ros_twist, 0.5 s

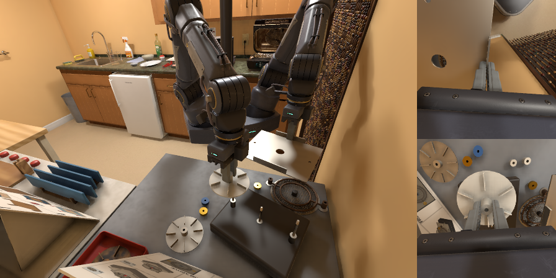R 532 -170 173, 0 0 -100, -61 79 0, 19. L 414 87 171, 0 0 -100, -62 79 0, 3. Base. Camera 884 -286 539, -82 15 -56, 22 97 -6

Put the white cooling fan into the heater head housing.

right_twist: {linear: {x: 0.132, y: 0.120, z: -0.045}, angular: {x: 0.00, y: 0.00, z: 0.00}}
right_gripper: {position: 0.000}
left_twist: {linear: {x: 0.000, y: 0.001, z: 0.000}, angular: {x: 0.00, y: 0.00, z: 0.00}}
left_gripper: {position: 0.000}
cmd_vel: {linear: {x: 0.000, y: 0.000}, angular: {z: 0.000}}
